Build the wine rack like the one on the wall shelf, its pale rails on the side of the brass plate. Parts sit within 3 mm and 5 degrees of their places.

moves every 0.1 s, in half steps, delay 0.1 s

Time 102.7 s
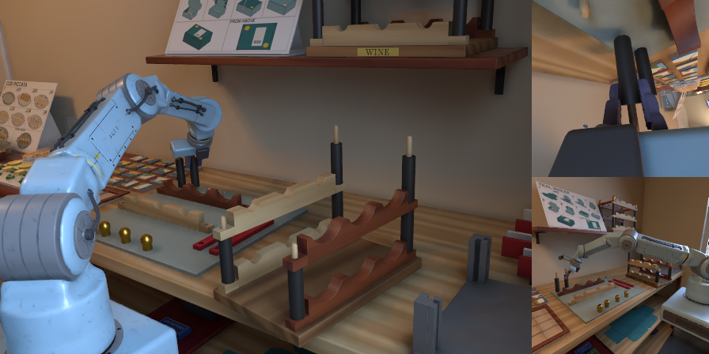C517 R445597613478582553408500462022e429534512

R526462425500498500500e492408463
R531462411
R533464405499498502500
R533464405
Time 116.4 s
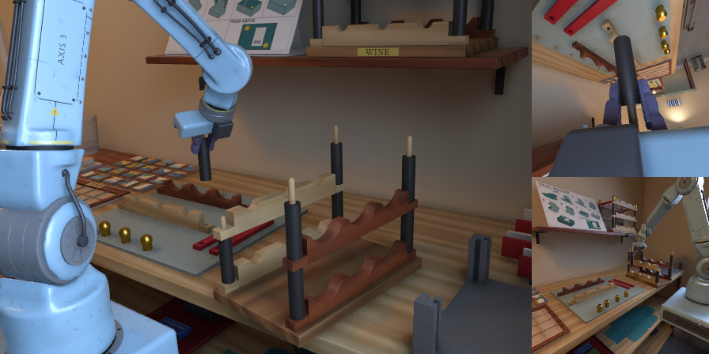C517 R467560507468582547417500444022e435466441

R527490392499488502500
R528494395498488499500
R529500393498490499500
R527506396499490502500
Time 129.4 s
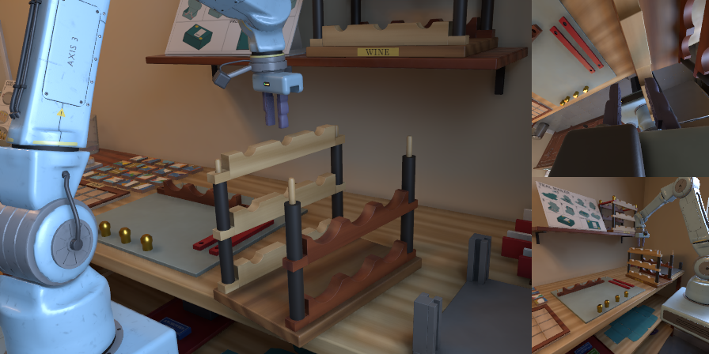C517 R500547495501600500555499417031e441468444

R462520571502524501500e489514546
R457530582502528501500e488520555
R453538587500532500500
R454542585500532500500
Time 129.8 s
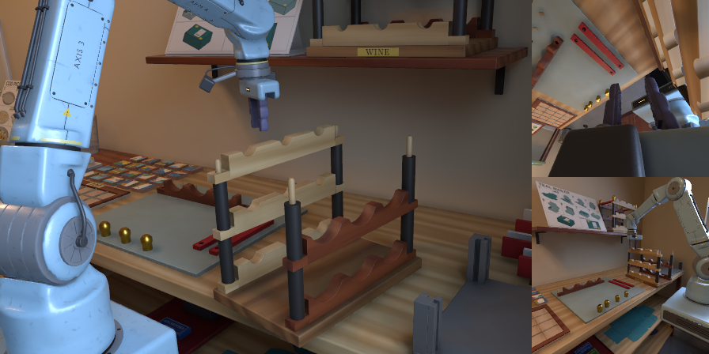C517 R492552512501600500537499407031e439471454

R454544583502530501500
R454546583502530501500
R457548582500530500500
R456550584500532500500
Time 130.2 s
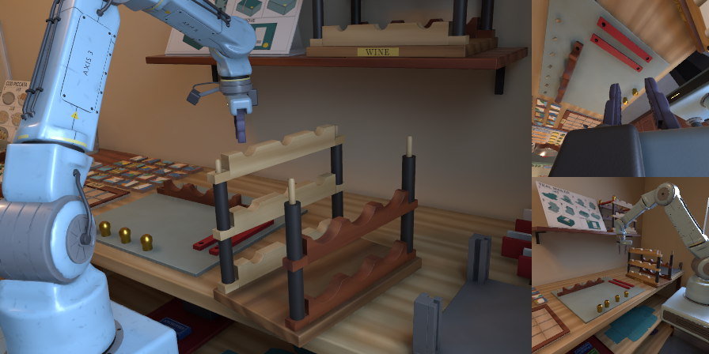C517 R481562530500600499514499401031e437478468

R456552584503532500500
R456552579503530500500
R457554578502532501500
R459556582500532500500
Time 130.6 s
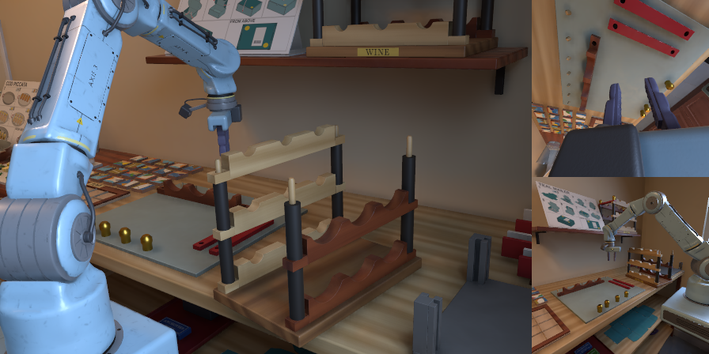C517 R471573548500600500490500400031e433488482

R459558582500532500500
R459558579503530500500
R461558580503530500500
R461560580502532501500
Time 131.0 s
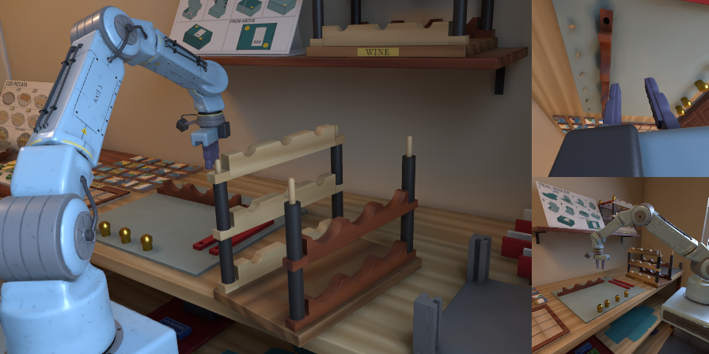C517 R462586565500600500467500406031e428503496

R462562578502532501500
R465558573501530498500
R469550564501526498500
R478538548502518501500
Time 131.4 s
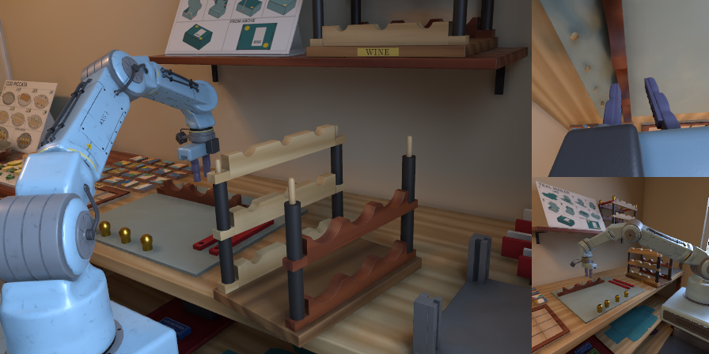C517 R454599582500600500445500416031e425523508

R489524529502512501500
R498508513
hold
hold
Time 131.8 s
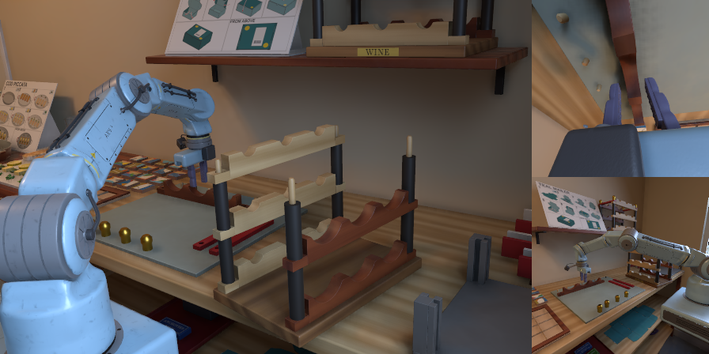C517 R451604588500600500439500421031e426534512

hold
hold
R500514497
R500530497
R498540496
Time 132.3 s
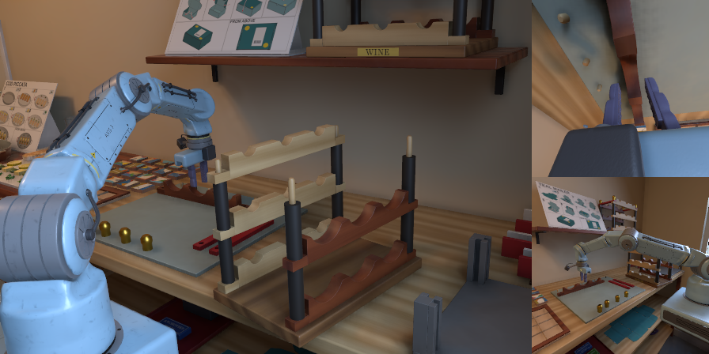C517 R451605587500600500439500421031e426534512

R498540496
R498536496
R498528499
R500514500499500502500
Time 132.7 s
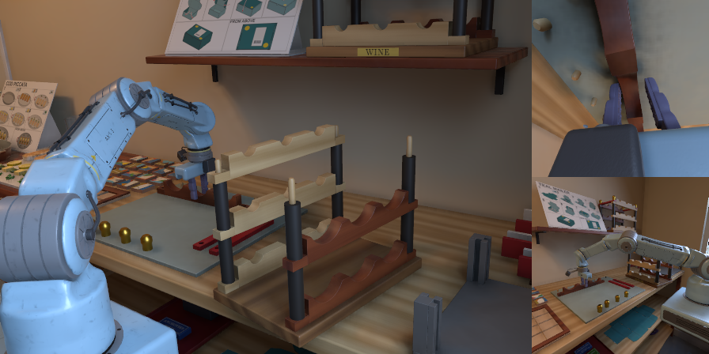C517 R451613587500600500439500420031e425537513

hold
hold
R498500499500500500469
hold
